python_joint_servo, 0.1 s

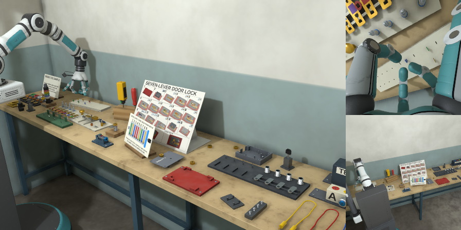R joints -3 55 78 2 61 6, 633 36 94, -25 1 -97, 97 -7 -25, 20, tips 0 -19 132, 110 -35 132, 10 14 132, -10 14 132, -110 -35 132. Torso joints 748. Base. Camera -876 -1740 750, 77 53 -35, 55 -83 -5
arm.servo_j([-0.051, 0.963, 1.356, 0.027, 1.073, 0.102])
arm.gripper.move(0.020)
arm.move_thumb(0.000, -0.019, 0.132)
arm.move_index(0.110, -0.035, 0.132)
arm.move_middle(0.010, 0.014, 0.132)
arm.move_ring(-0.010, 0.014, 0.132)
arm.move_little(-0.110, -0.035, 0.132)
torso.move(0.748)
base.move(0.000, 0.000, 0.000)

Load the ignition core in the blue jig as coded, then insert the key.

arm.servo_j([-0.111, 1.059, 1.180, 0.048, 1.163, 0.144])
arm.move_thumb(0.000, -0.018, 0.132)
arm.move_index(0.113, -0.037, 0.129)
arm.move_little(-0.113, -0.036, 0.129)
